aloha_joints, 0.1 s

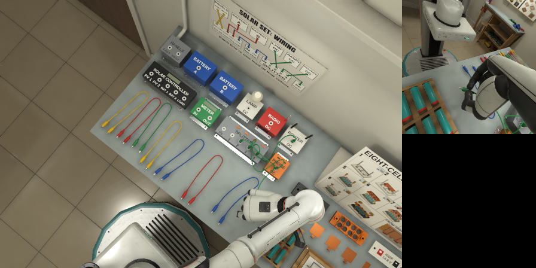R joints 17 35 83 -127 -118 72, 530 -115 56, -7 -10 -99, -66 75 -3, 0, tips 25 52 154, 26 77 156, 10 64 89, -14 61 80, -31 59 72. Torso joints 431. Base. Camera 441 90 1404, 12 11 -99, 72 -70 1
[0.288, 0.603, 1.443, -2.212, -2.067, 1.256, 0.00, 0.025, 0.052, 0.154, 0.026, 0.077, 0.156, 0.010, 0.064, 0.089, -0.014, 0.061, 0.080, -0.031, 0.059, 0.072, 0.431, 0.000, 0.000, 0.000]

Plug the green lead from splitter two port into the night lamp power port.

[0.318, 0.527, 1.495, -2.120, -2.011, 1.163, 0.00, 0.027, 0.062, 0.149, 0.028, 0.068, 0.151, 0.010, 0.064, 0.089, -0.015, 0.062, 0.079, -0.030, 0.059, 0.072, 0.431, 0.000, 0.000, 0.000]
